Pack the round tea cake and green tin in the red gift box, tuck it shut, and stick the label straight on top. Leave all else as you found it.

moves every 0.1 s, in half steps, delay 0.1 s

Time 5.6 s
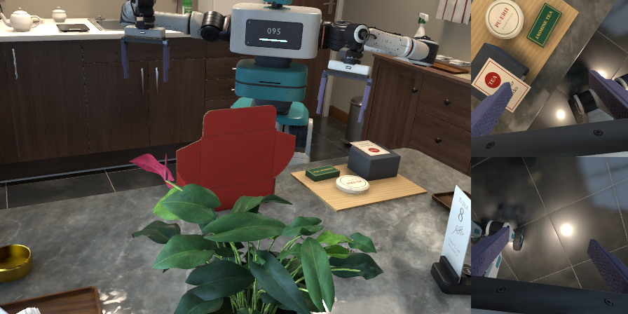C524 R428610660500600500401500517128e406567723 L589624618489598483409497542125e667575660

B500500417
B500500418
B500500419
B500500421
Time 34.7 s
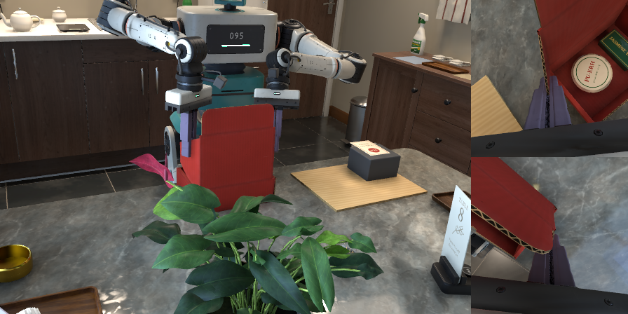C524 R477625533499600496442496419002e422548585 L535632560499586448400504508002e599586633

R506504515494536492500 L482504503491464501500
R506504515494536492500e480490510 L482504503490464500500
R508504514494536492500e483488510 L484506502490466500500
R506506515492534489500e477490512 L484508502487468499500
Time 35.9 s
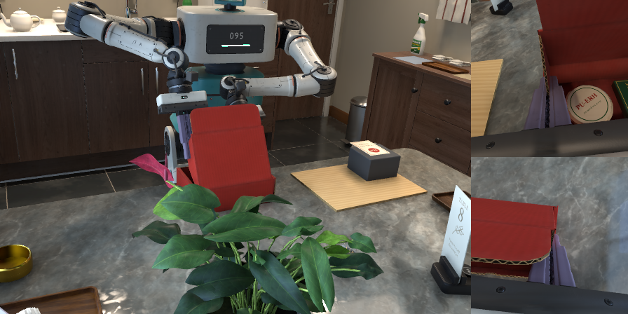C524 R478633544520587455408501461002e395554596 L527639564537552423410498456002e576596625

R500506503
hold
hold
R500500500503500500516
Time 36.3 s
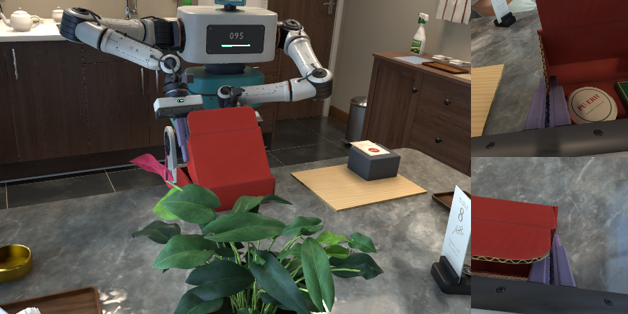C524 R477635545524583449409501459002e392558598 L527641565538544419410499457002e574598625

hold
hold
hold
hold
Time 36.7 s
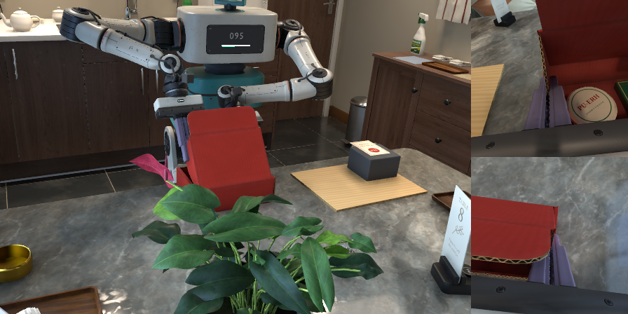C524 R477635545524583449409501459005e392557598 L527641565538544419410499457002e574598625

R500500500500500500500
R500494503
R494466522
R489436540500500500512
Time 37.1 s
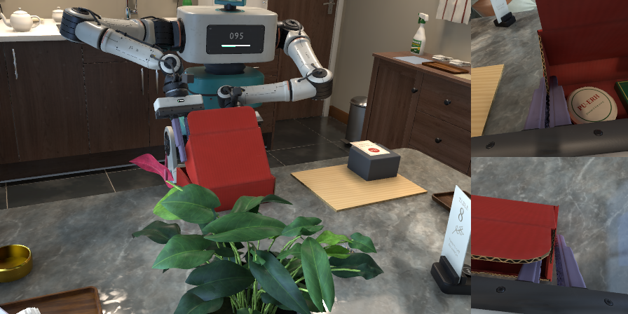C524 R477635545524583450409501459018e392557598 L527641565538544419410499457002e574598625

R493424552501500502500
R504424556504500502526
R512424558505498504500e504462509
R518426556505498504507e515452504
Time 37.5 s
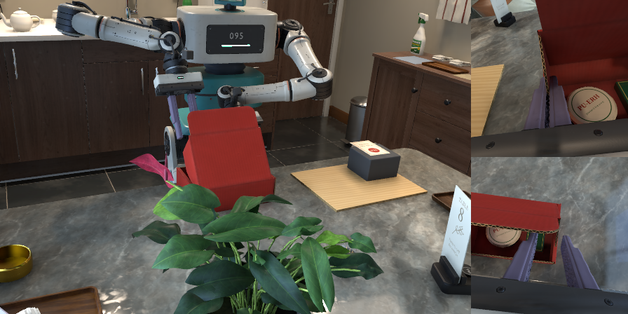C524 R476619556523583450409501459045e387554604 L527641565538544419410499457002e574598625

R529430543505500504500
R537434525505500504500
R552446500
R559466480
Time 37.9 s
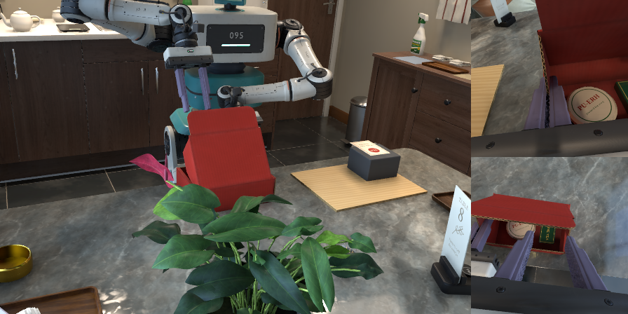C524 R481605564522585452409500458052e393543603 L527641565538544419410499457002e574598625

R554508469
R539540472e539500475
R513546498e513506488
R493536525
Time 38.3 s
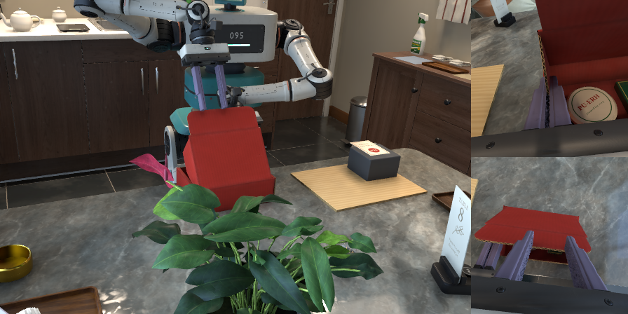C524 R492602560521586454409500458052e404539597 L527641565538544419410499457002e574598625

R485536530
R486544525
R492550516
R496554508
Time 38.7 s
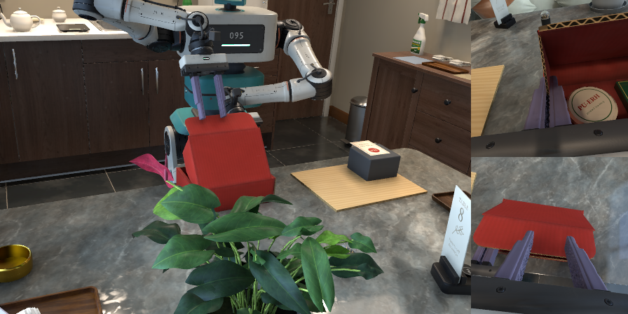C524 R492610563522585453409500458052e403541596 L526641565538543418410499457002e574598625

R500552497
R503550488e511514487
R506540484
R504526485
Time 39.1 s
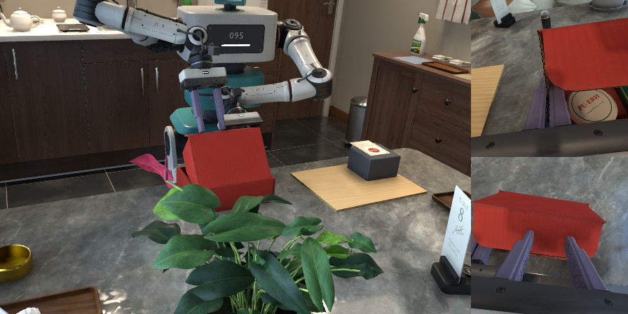C524 R492620564522585453409500458052e404545593 L526641565538543418410499457002e574598625

R501512494
R497502502 L500500500500500500514
R496500505
hold
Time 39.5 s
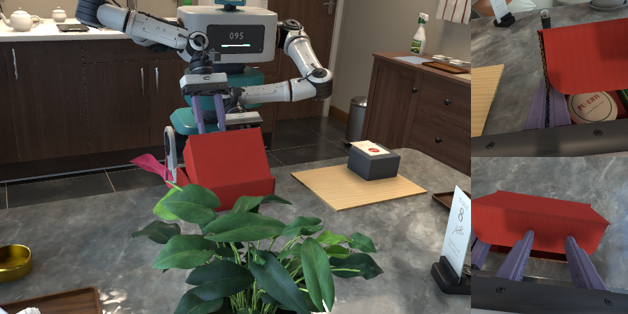C524 R493623562522586453409500458052e405546593 L526641565538544419410499457002e574598625

hold
hold
hold
L498502504
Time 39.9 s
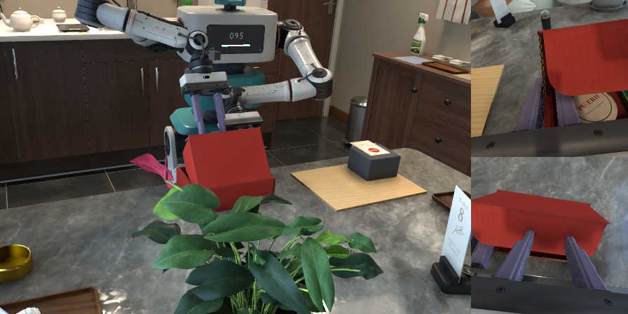C524 R492623563522586453409500458052e405546593 L526641565538544419410499457016e574598625

L484500536
L476496569e480512500
L491492573503502505500e501484494
R499504498 L519488560508506511500e534452493
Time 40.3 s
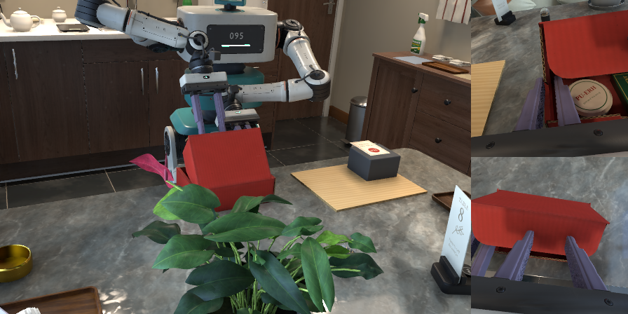C524 R492623563522586453409500458052e405546593 L523640572538544418410499457016e572599625

L546482533516508518500e583446509
L558478505519512523494e617450532
L547472476520514528500
L529470455520514528492
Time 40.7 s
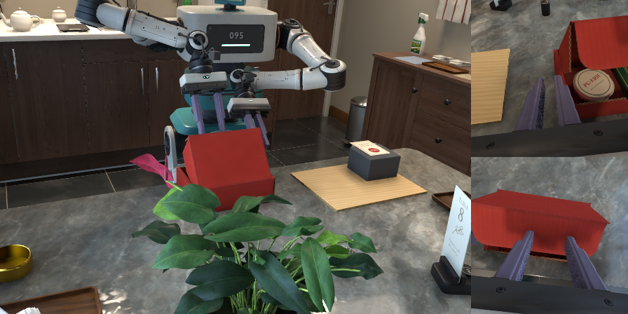C524 R492623563522586453409500458052e405545593 L529637580528554420408492462016e588589627

L520468442520514528500
L516468440521516529500
L514468441521516529500
L508468443518516529486e535474529
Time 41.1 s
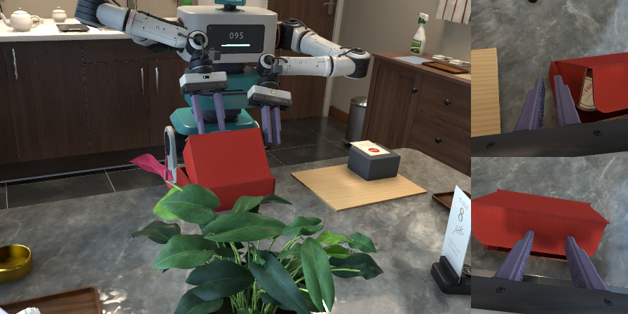C524 R492623563522586453409500458052e405545593 L536630569504571430407476471014e606582637

L490474445518514529500
L468482449518514529500
L440492454517514527500
L421500458517514524500
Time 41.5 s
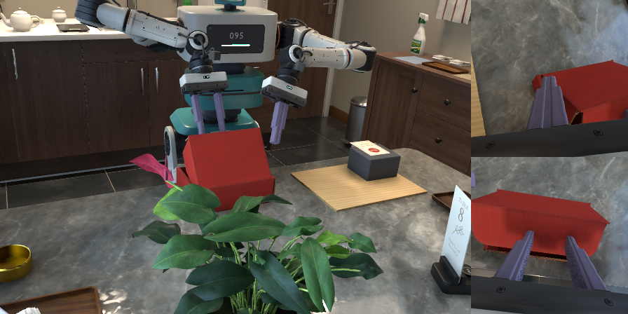C524 R492623563522586453409500458052e405546593 L535624558484578440411462475000e608578639

L406504462517514524500
L404506465515512524500
L439506480508506514500e460506475
L478502494502502503500
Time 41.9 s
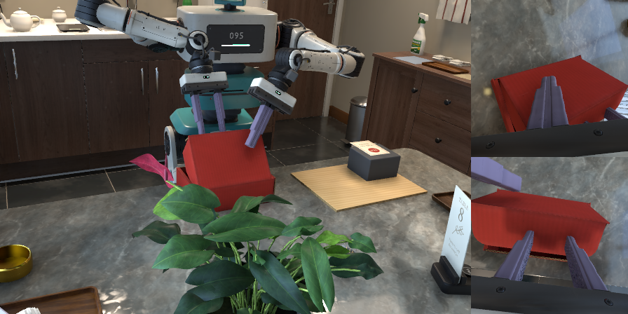C524 R492623563522586453409500458052e405545593 L515624549460580455418447479000e596582630

L500502500
hold
hold
hold
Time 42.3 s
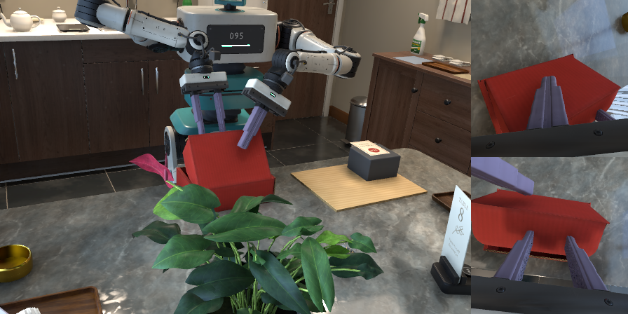C524 R492623563522586453409500458052e405546593 L512625548459580456418446479000e594581629

hold
L502502499
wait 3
R497512502 L492510513
R493520507 L484520526500502500500
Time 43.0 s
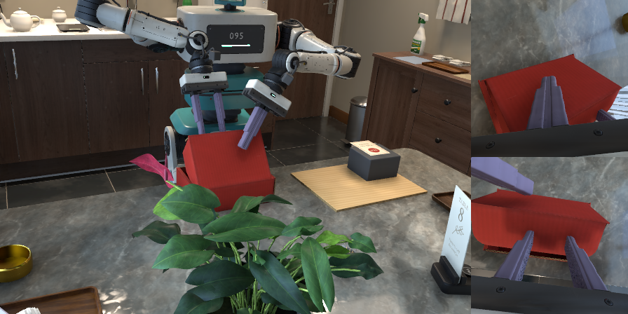C524 R492623563522586453409500458052e405546593 L512625548459580456418446479000e594581629

R493532510 L486522525
R493542510 L490518520
R493544507 L491518519
R495540503 L491518519501500502500
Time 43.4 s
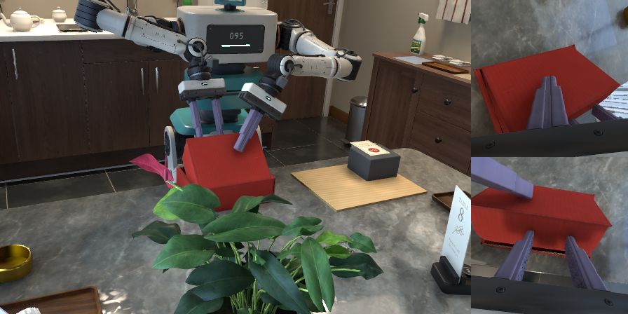C524 R491629566522586453409500458052e405548592 L510629553459580456418446480000e595583630

R497538502e509514491 L491518519
R497536500 L491522519
R498534501 L491524519
R497532502 L491522519
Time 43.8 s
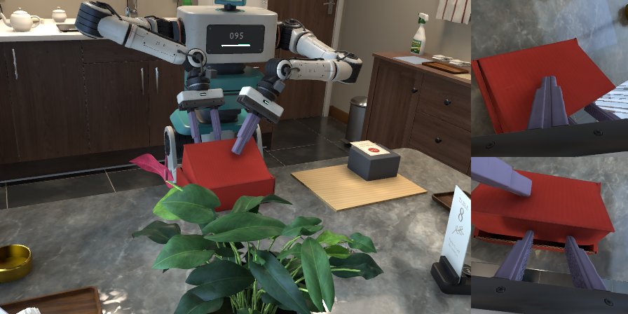C524 R490638567521586454409500458052e406552590 L508633556459579455418446480000e596586631

R497528502 L492522516
R496520505 L493522515
R491502511 L494520512
R484484516500500497494 L494520512
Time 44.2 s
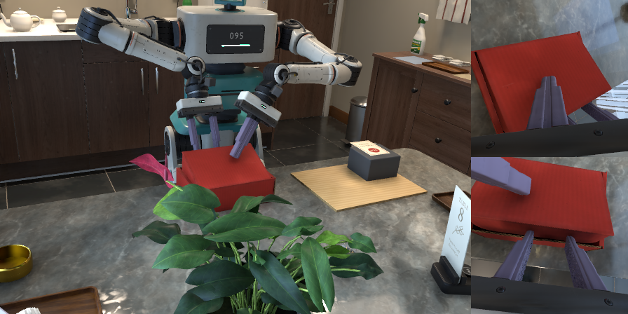C524 R489643570521586454409500458052e406555589 L507637558458579455418446480000e596588632

R481478511505498494500 L495524511
R480480500511496492488 L495530511
R480484490513494491500 L497534510
R481484484512492489482e440522543 L497534507
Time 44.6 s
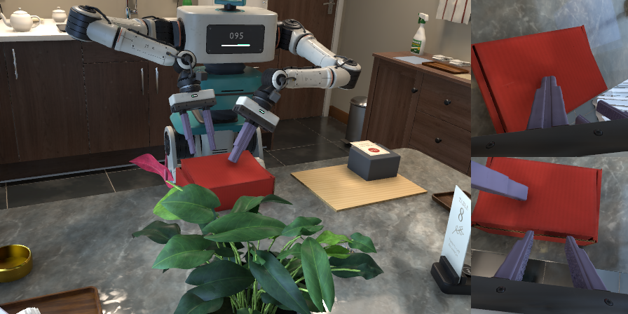C524 R485639571525587458410505457052e397555594 L506640560458579456418446480000e596591632

R480482482513492488500 L500530503
R478482484513494488494 L500522503
R481482484513494488500 L500512503
R484486482515494490494 L502506503
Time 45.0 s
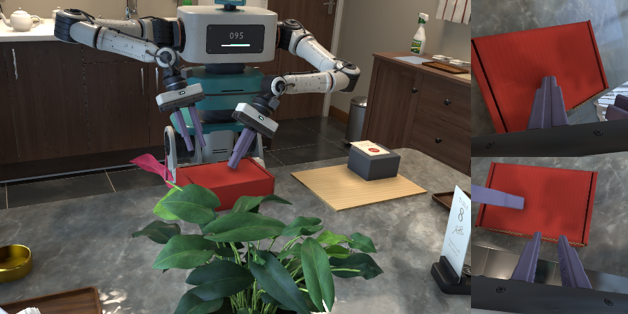C524 R480635567536588470414519453028e385559604 L506645560458579456419445480000e596593633

R488488477513494491500 L514478510e515480504
R493490473512492489496 L530450518503498500510e530468511
R498492470512492489500 L545440525501494504507e550472528
R503496466511494492495 L557452531500490510509
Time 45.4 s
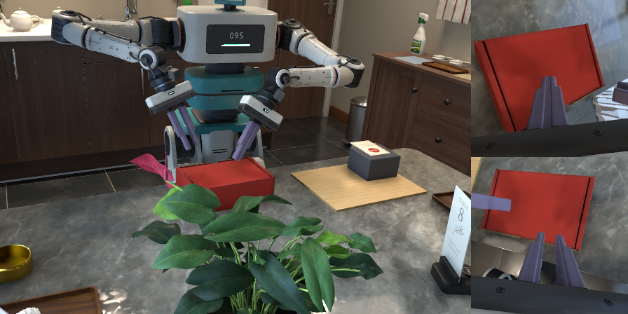C524 R478632563544587479418530451018e381561608 L509640562458579456419446479000e600590634

R511500460511494492500 L570470539500488514500
R516502454510494490497 L578484547500484517510
R520506449510496490500 L582490552501482519500
R523508447509496491500 L583490554501482519506e570500608
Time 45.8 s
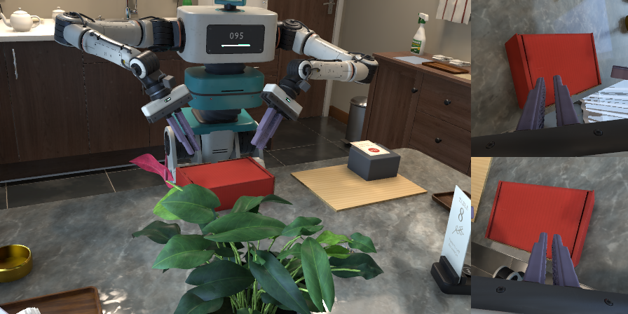C524 R480632554551585490423540451009e385562604 L524633571455575451427438472014e614589648

R526508447509496491500 L584490553500480520500e561492616
R525508445510496490491 L584492553500480520505e551488623
R525508445510494490500 L584492553500482520500e541478626
R523510449509496491500 L584492553501482519505
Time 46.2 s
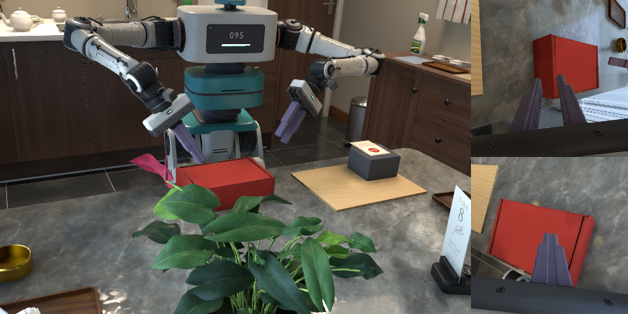C524 R486634541558581500429551452000e394563595 L545630584452567443444427461025e628588674

R515506470 L586490552501482519500
R505502489500500500500 L587490553500482520506
L586490554500482520500
L584492553501480519505
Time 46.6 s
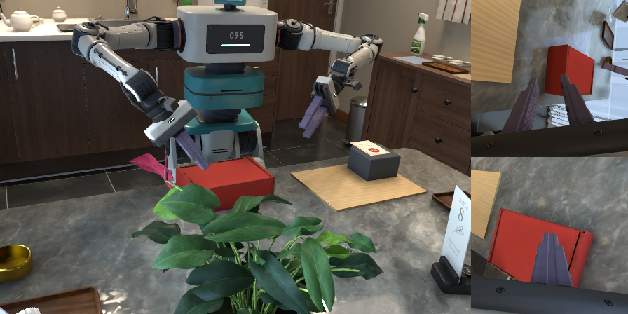C524 R489635535560580503431554452000e402566590 L561628595451560437459420455036e632580702

L583492551501482519500
L583492551500482520506
L586492552500482520500e468462575
L586490552498482518505e464480573
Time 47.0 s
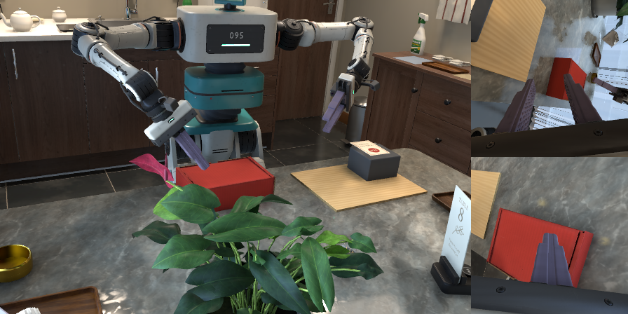C524 R489635535560580503431554452000e401566590 L583626608453553429481416450047e628568723

L586488552498480518500e461492570
L586488552500480520506e460508568
L586490552500482520500e461526562
L583494551500482520505e462536554
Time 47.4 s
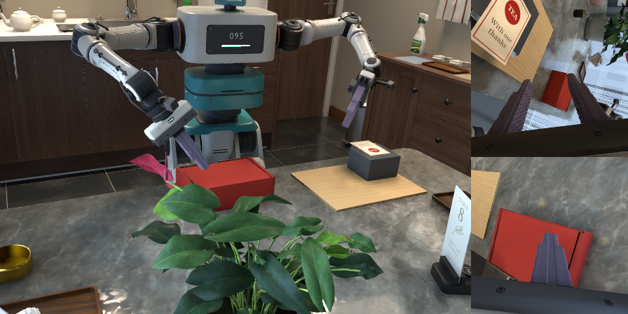C524 R489635535560580503431554452000e401566590 L602624619457545422501414449058e619566739

Re498500501 L574502545500484517500e471538538
R500500500 L560512536500486514500e477540524
Re500494500 L542528521500490510500e490538510
L527542510499494506500e496540501
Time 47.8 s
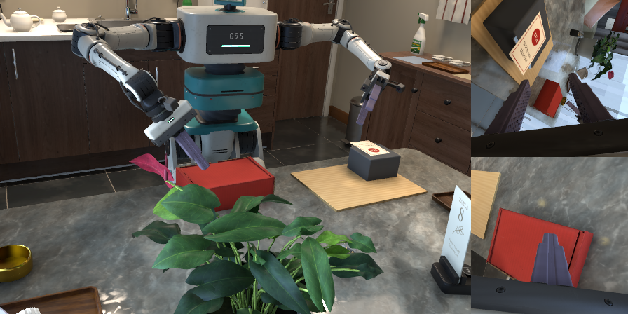C524 R489635535560580503431554452000e401566590 L616624628461540417516415451063e612574748

L513552501e503532493
L501558494e508526487
L498538494
L499514498
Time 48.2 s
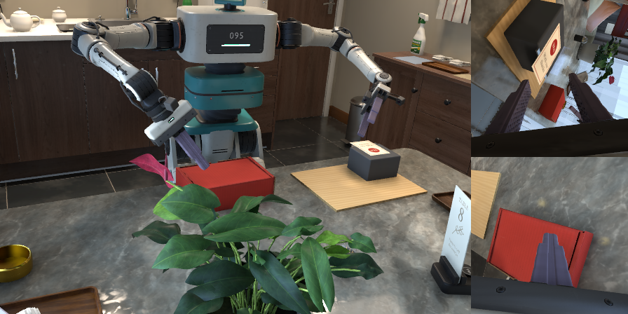C524 R489635535560580503431554452000e401566590 L619636628462539416520415452063e613582747

hold
L500500500503500500500
L500500500
hold
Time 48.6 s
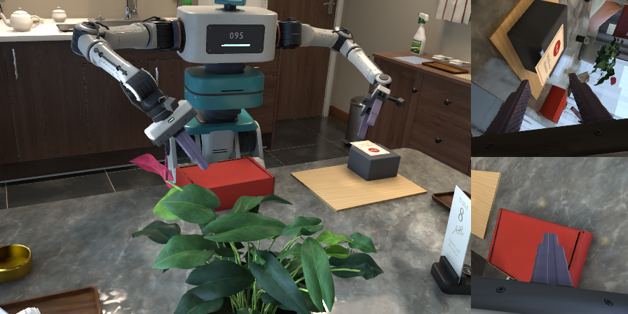C524 R489635535560580503431554452000e401566590 L619637628462539416520415451063e613582746

hold
hold
hold
L500498500
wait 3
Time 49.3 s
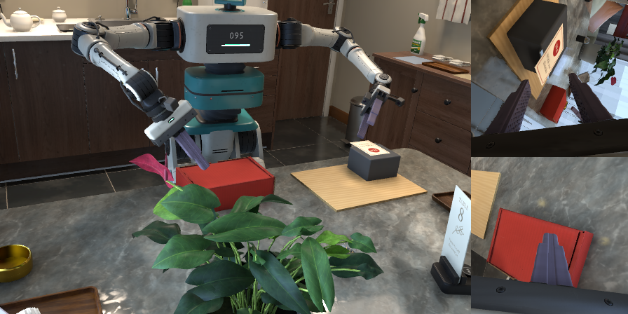C524 R489635535560580503431554452000e401566590 L619637628462540416520415451063e613582746

L490508483
L480514465
L479516461
L484514467
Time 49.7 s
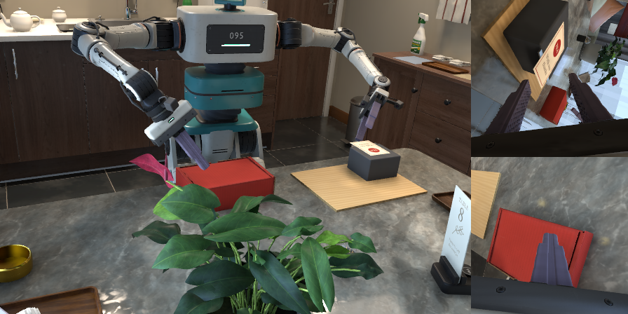C524 R489635535560580503431554452000e401566590 L616639623462540417520415451063e615582744

L492508481
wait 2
L498500501500500500460
L500500500500500500460
L500500500500500500460
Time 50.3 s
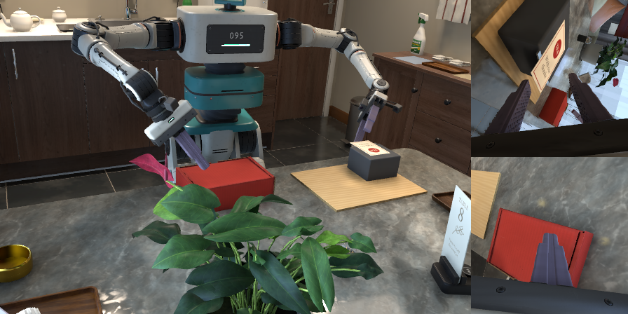C524 R489635535560580503431554452000e401566590 L615640620462540417520415451063e618582741

hold
hold
L500500500500500500460
L500502500500500500477
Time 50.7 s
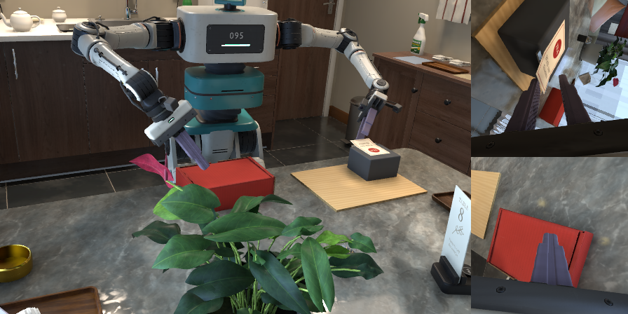C524 R489635535560580503431554452000e401566590 L615640620462540417520415451023e618582741

hold
hold
hold
L500496500
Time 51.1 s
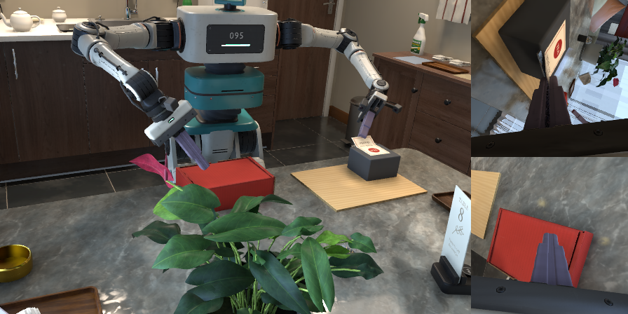C524 R489635535560580503431554452000e401566590 L615640620462540416520415451000e618582740

L500480503
L497462507
L495452513
L492444516
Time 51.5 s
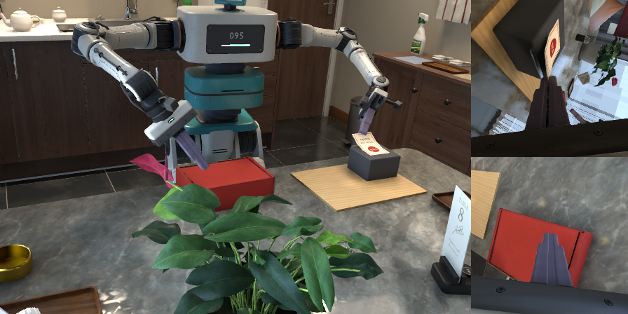C524 R489635535560580503431554452000e401566590 L614636620462540416520415451000e617581742

L488440514
L481442508
L469456490
L453470469
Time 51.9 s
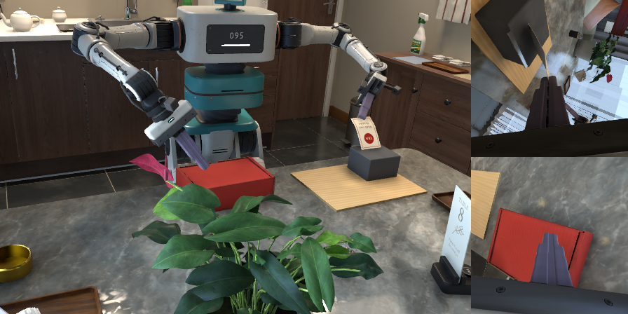C524 R489635535560580503431554452000e401566590 L612625623462540417520415451000e612577748

L440484450498500501500
L432496436
L427502429500498500500
L429502432
